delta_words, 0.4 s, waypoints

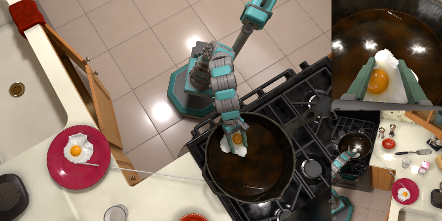R 312 1061 99, 33 67 -67, -89 0 -45, 50. Camera 2110, 0 97 24, 100 0 0

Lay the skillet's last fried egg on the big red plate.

R right 1 down 1 tipaway 1 tipleft 1 close 20
